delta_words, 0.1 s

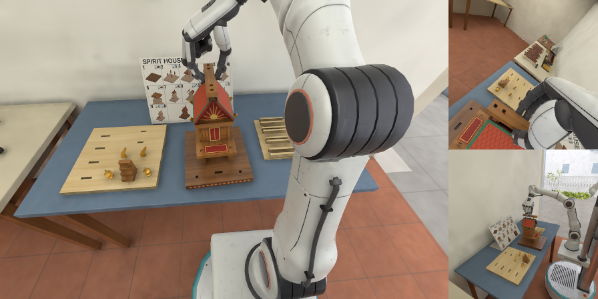R -47 281 518, 1 100 0, -99 1 -14, 27, tips 21 39 176, 34 87 178, 9 87 178, -15 61 80, -31 59 72. Base. Head -4 51. Camera 615, 0 78 63, 100 0 0

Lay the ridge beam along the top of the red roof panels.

R down 2 away 2 tipaway 0 close 15t501515496i499494498m499494497r500500500l501500500 B500500500
